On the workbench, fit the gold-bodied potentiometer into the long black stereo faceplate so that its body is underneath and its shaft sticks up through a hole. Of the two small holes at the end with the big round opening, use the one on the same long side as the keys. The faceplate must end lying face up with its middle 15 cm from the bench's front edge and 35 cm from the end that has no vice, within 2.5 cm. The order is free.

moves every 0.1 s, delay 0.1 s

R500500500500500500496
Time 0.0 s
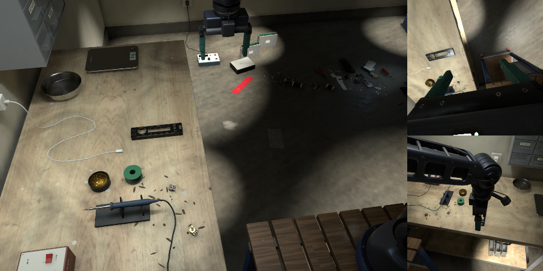C548 R515635450500600500599500513110e595535363

R498503492500499500500
R496509480500498500489
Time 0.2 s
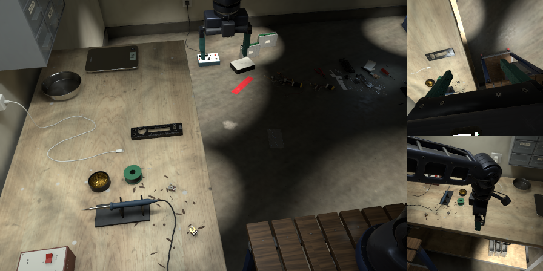C548 R515635450500600500599500513106e595535363

R492517464500495500500
R489524450500494500494
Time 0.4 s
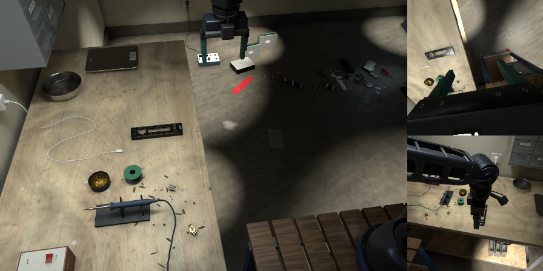C548 R514637445500600500599500515099e596535361

R487528441500492500500
R486530438500492500493
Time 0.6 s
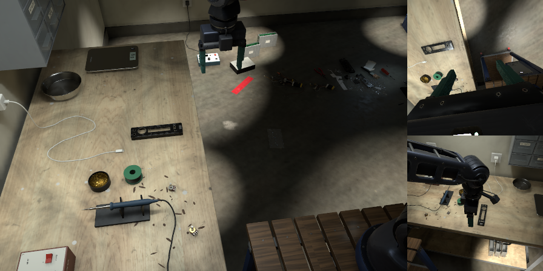C548 R511642436500600500598500519093e596534358

R486530437500492500500
R486531437500492500494
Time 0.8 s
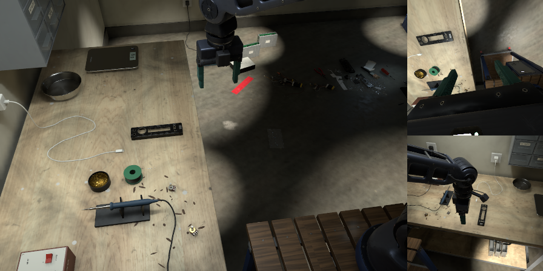C548 R509647426500600500597500524086e597533355

R487530436500492500500
R486530436500492500493
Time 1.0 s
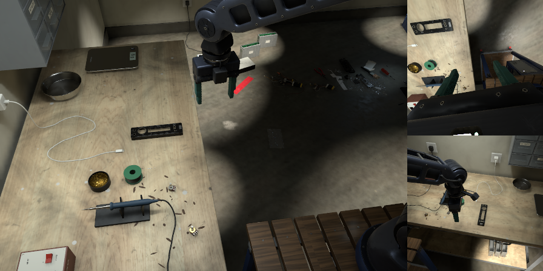C548 R507652415500600500596500528080e597533353

R486530436500492500500
R486530437499492500493
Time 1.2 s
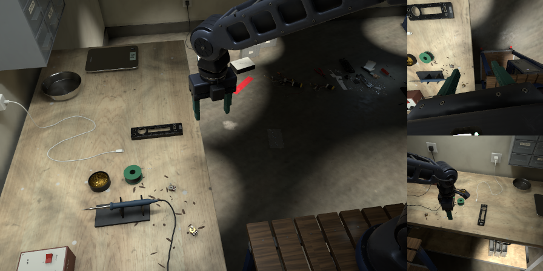C548 R504657405500600501595500532073e596532351

R486530437499492500500
R486530437499492500494
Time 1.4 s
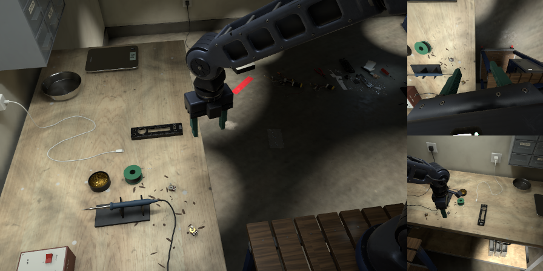C548 R502662395500600500593500537066e595533350

R486531436500492500500
R486530436500492500494
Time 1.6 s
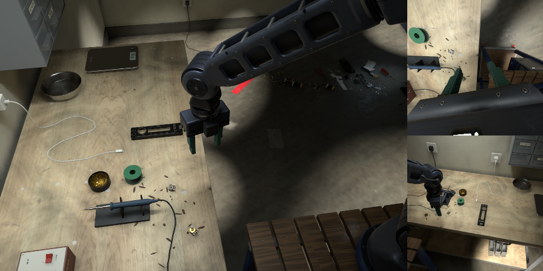C548 R499667384500600500591500541060e593533349

R487532437500492500500
R486533438500492501493
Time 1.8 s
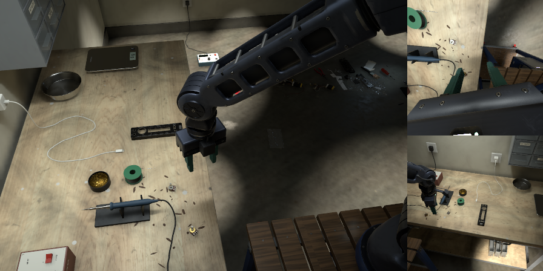C548 R497672374500600500589499545054e590534348

R487538441500492501500
R488542445499492501495
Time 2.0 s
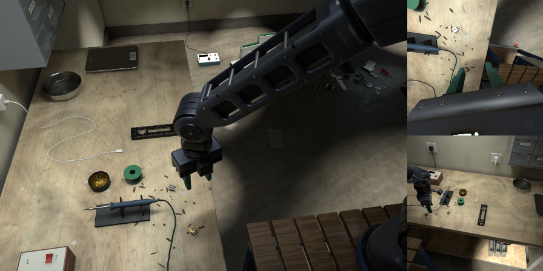C548 R494678364500600501587500549047e586535347

R490543454499492500500
R493540466499493500500
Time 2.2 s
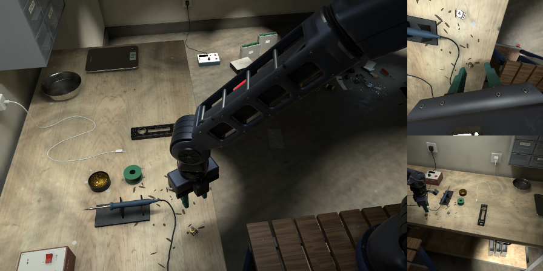C548 R493685356500600500585500553042e580537348

R496530479500495500500
R498517490
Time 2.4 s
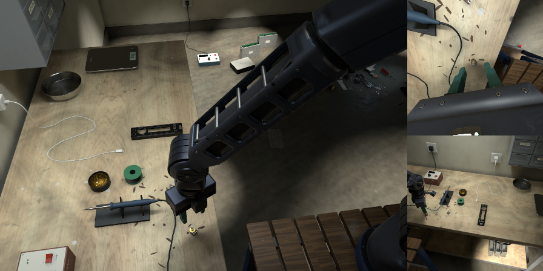C548 R492691351500600500583500556042e575539348

hold
R500502499
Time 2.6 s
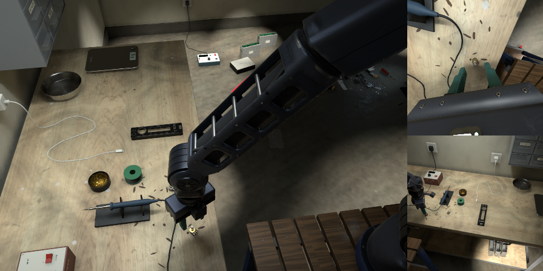C548 R491693350500600500582500557042e574539348

hold
hold
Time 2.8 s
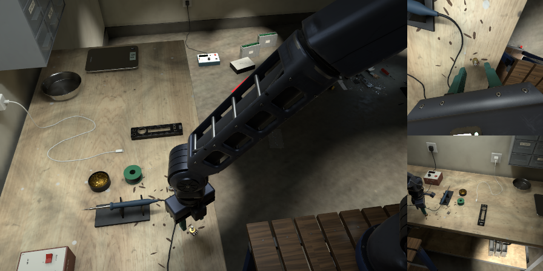C548 R491693350500600500582500557042e573539348

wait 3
R500508500500495500496
R500518499500490500491
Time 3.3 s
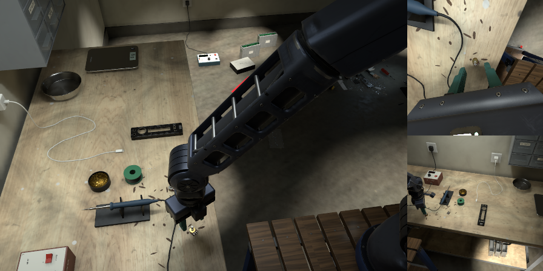C548 R491693350500600500582500557042e573539348

R501527499500486500500
R501529499500485500500
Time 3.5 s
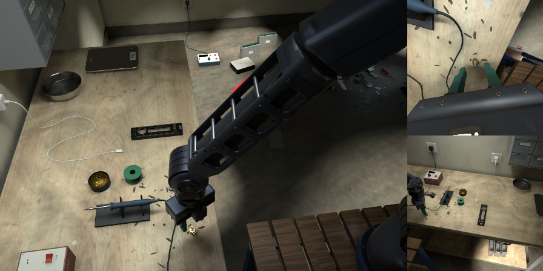C548 R491696350500600500579500562042e570541350

R501527500500488500500
R500521500
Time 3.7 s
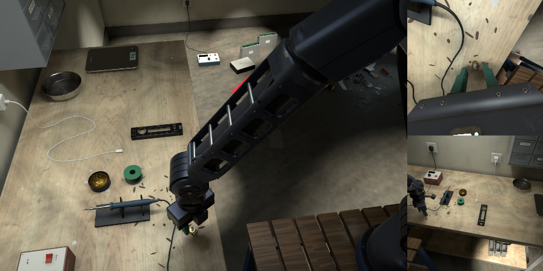C548 R492701350500600500573500568033e567543352

R500513500
hold
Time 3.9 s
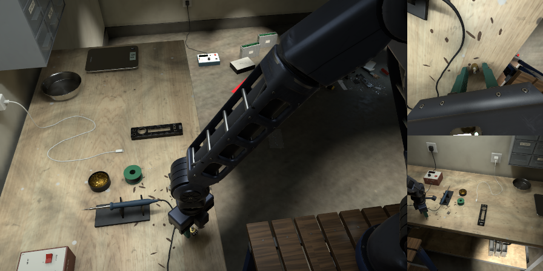C548 R492705350500600500571500571033e564544352

R500502500
R500501500500500500474
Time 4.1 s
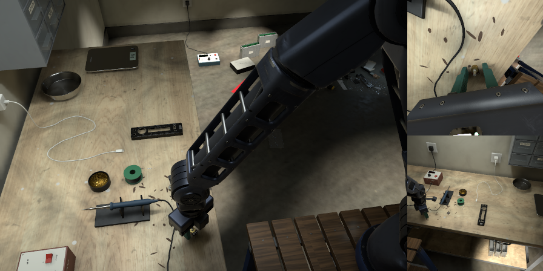C548 R492705350500600500570500571033e564544352

hold
hold
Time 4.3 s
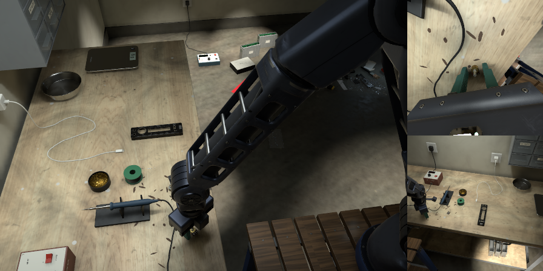C548 R492706350500600500570500571033e564544352

hold
hold
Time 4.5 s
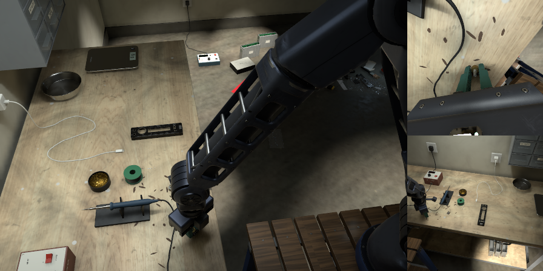C548 R492706350500600500570500571015e564544352

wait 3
R499487502500504500500
R499474505500509500500
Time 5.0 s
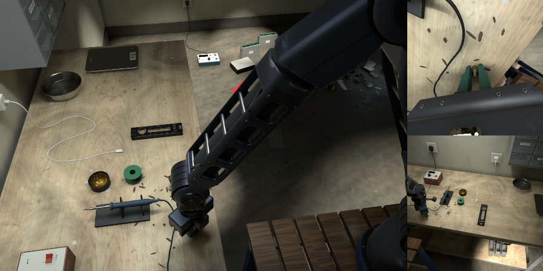C548 R492706350500600500570500571015e564544352

R497467516500515500500
R494470528500520500500
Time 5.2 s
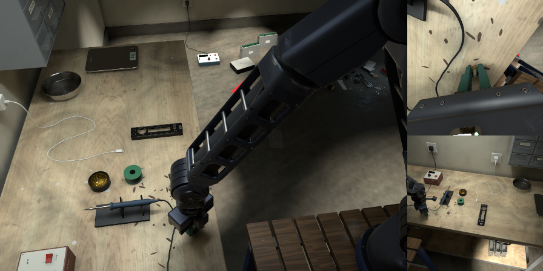C548 R491701351500600500574500567015e568542351

R491480543500523500500
R490489554500525500500
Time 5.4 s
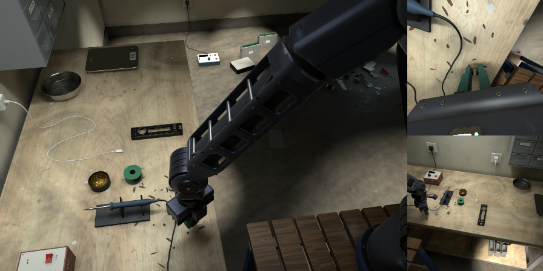C548 R491696356500600500581500558015e571541352

R488496562500525500500
R488499565500525500500
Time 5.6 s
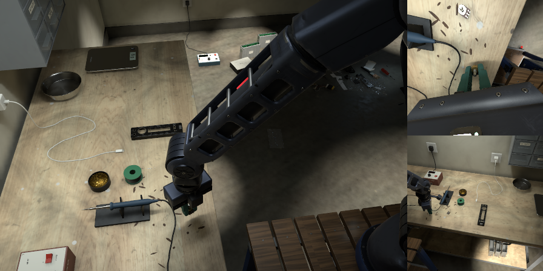C548 R489694365500600500589500546015e570542354

R487499566500525500500
R487499565500525500500
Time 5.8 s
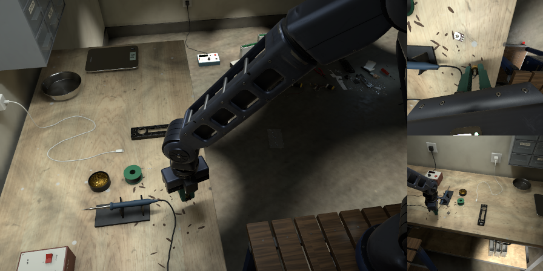C548 R487694375500600500594500533015e569543358

R488500565500525500500
R488500565501525500500
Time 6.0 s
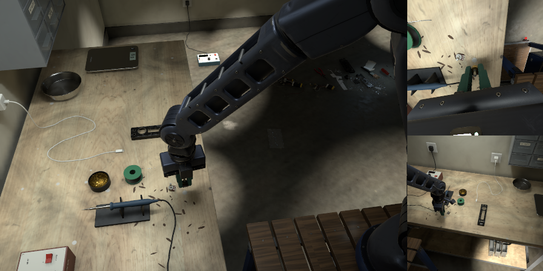C548 R485694386500600499598500519015e567545361

R488500565501525500500
R488500565501525500500
